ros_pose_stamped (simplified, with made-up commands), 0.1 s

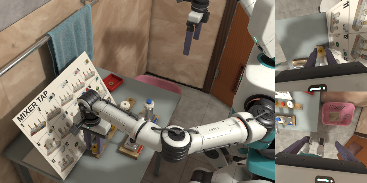R 389 -86 269, 0 0 -100, 0 -100 0, 128. L 560 448 43, 0 0 -100, 100 4 0, 36. Camera 167 950 942, 30 -66 -69, -89 -45 4
right_pose: {position: {x: 0.3890, y: -0.0860, z: 0.2692}, orientation: {x: -1.000, y: 0.000, z: 0.000, w: 0.000}}
right_gripper: {position: 0.1280}
left_pose: {position: {x: 0.5603, y: 0.4479, z: 0.0426}, orientation: {x: 0.691, y: 0.723, z: 0.000, w: 0.001}}
left_gripper: {position: 0.0358}

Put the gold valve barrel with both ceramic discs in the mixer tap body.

right_pose: {position: {x: 0.3891, y: -0.0861, z: 0.2689}, orientation: {x: -1.000, y: 0.000, z: 0.000, w: 0.000}}
left_pose: {position: {x: 0.5603, y: 0.4479, z: 0.0326}, orientation: {x: 0.691, y: 0.723, z: 0.000, w: 0.001}}
